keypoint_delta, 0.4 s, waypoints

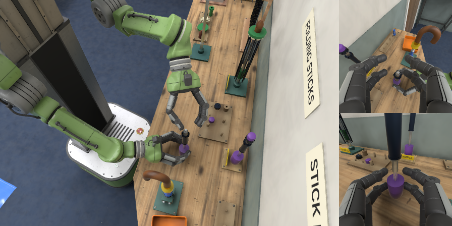R 37 784 305, 94 31 14, 15 0 -99, 29, tips 18 -23 147, 18 22 147, -18 23 147, -18 -23 147. L 45 589 306, 15 62 -77, -98 1 -18, 36, tips 18 26 147, 18 -26 147, -18 -26 147, -18 26 147. Base. Camera 832, -2 87 50, 100 2 0

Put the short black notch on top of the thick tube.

R500501500500500504501500495t500500500i500500500m500491497r500510498 L535582590569491499556491534t500500500i500500500m500500500r500500500 B500500500
